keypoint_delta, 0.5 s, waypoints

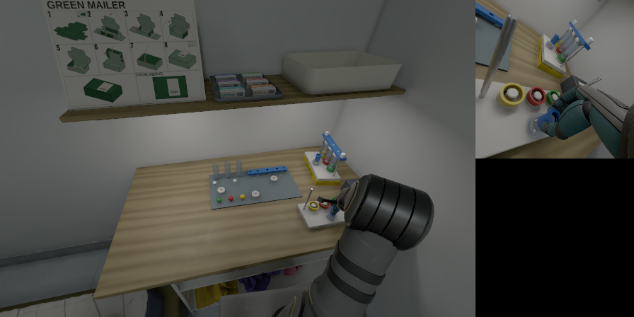R 395 637 438, 0 100 0, 57 0 82, 17, tips 13 22 105, 18 52 105, 3 51 105. Base. Camera 710, 0 64 77, 100 0 0

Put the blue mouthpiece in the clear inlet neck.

R500498500497499495505499506t500498500i500504500m500504500 B500500500
